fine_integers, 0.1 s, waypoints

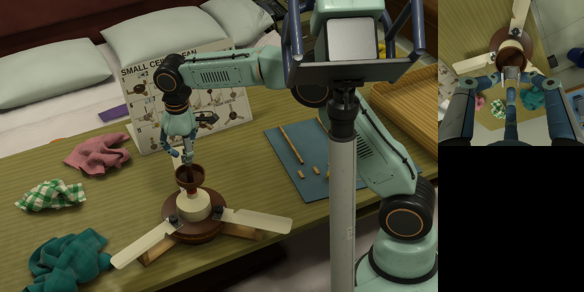R 400 387 283, 0 0 -100, -51 86 0, 27, tips 0 -24 146, 19 12 146, -16 9 145. Base. Camera -707 728 1290, 70 -28 -65, -42 -91 -6
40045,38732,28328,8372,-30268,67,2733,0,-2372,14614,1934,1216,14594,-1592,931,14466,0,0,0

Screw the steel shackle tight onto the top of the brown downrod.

40557,38006,28317,-6447,-30727,62,825,0,-1543,14322,1094,439,14190,-1082,667,14201,-22,-9,2
